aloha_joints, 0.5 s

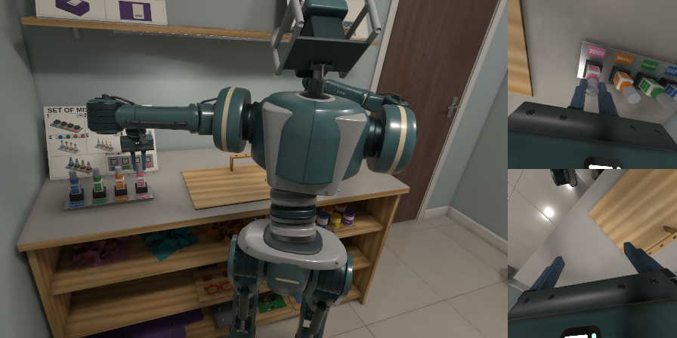R joints 91 14 -79 96 -88 101 -98, 417 3 256, 0 0 -100, 0 100 0, 110. L joints 84 118 -100 105 89 -74 18, 202 597 119, 1 1 -100, -52 86 0, 21. Torso joints 441. Base. Camera -767 36 663, 89 11 -44, 17 -98 8
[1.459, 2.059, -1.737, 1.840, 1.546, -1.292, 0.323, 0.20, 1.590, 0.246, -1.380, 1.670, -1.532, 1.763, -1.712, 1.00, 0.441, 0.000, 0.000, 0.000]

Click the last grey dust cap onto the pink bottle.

[1.455, 2.049, -1.761, 1.829, 1.543, -1.264, 0.322, 0.00, 1.591, 0.243, -1.381, 1.666, -1.532, 1.764, -1.713, 1.00, 0.441, 0.000, 0.000, 0.000]
